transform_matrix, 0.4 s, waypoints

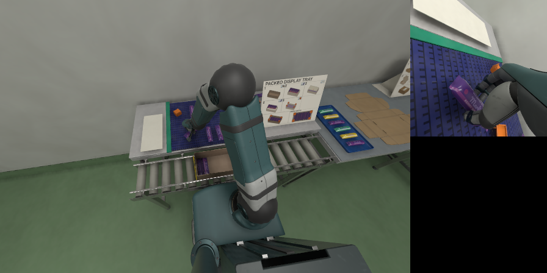R 532 189 912, 14 -20 -97, 76 65 -2, 29, tips 15 23 124, 21 66 125, 4 67 125. Base. Head -7 56. Camera 10 165 1610, 56 -7 -83, -12 -99 0
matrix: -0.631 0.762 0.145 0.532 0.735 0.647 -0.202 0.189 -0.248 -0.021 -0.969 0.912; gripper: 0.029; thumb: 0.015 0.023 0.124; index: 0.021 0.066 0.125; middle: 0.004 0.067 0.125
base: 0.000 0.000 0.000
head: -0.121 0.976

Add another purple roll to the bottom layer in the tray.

matrix: -0.162 0.947 -0.277 0.507 0.985 0.173 0.016 0.167 0.063 -0.270 -0.961 0.935; gripper: 0.014; thumb: 0.016 0.039 0.120; index: 0.021 0.054 0.122; middle: 0.004 0.063 0.123
